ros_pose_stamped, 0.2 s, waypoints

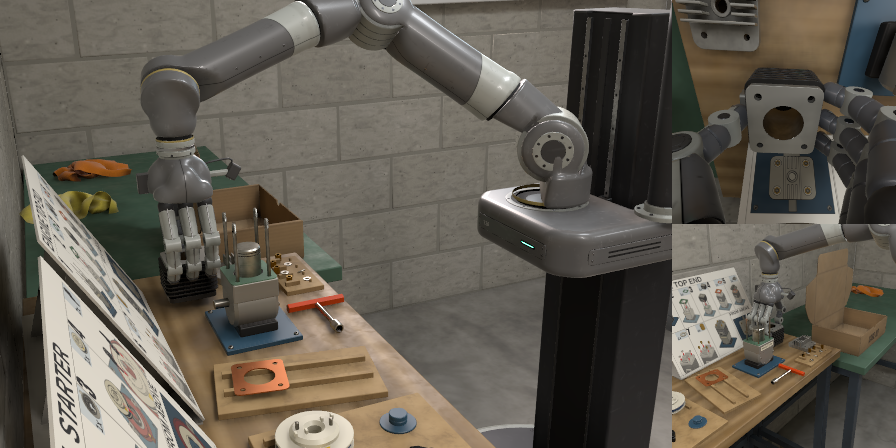R 713 -91 925, 0 0 -100, 0 100 0, 68, tips 0 -47 176, 30 44 178, 0 44 178, -30 45 178. Base. Camera 898 1036 1364, -35 -88 -33, -92 38 -2
pose: {position: {x: 0.7130, y: -0.0914, z: 0.9251}, orientation: {x: -0.001, y: 1.000, z: 0.000, w: 0.000}}
gripper: {position: 0.0684}
thumb: {thumb_x: 0.0000, thumb_y: -0.0472, thumb_z: 0.1757}
index: {index_x: 0.0303, index_y: 0.0444, index_z: 0.1779}
middle: {middle_x: 0.0000, middle_y: 0.0445, middle_z: 0.1780}
ring: {ring_x: -0.0303, ring_y: 0.0445, ring_z: 0.1779}
base: {forward: 0.0000, left: 0.0000, turn_left: 0.000}

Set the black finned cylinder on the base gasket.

pose: {position: {x: 0.7123, y: -0.0912, z: 0.9418}, orientation: {x: -0.001, y: 1.000, z: 0.000, w: 0.000}}
gripper: {position: 0.0536}
thumb: {thumb_x: 0.0000, thumb_y: -0.0271, thumb_z: 0.1719}
index: {index_x: 0.0303, index_y: 0.0328, index_z: 0.1761}
middle: {middle_x: 0.0000, middle_y: 0.0329, middle_z: 0.1761}
ring: {ring_x: -0.0303, ring_y: 0.0329, ring_z: 0.1760}
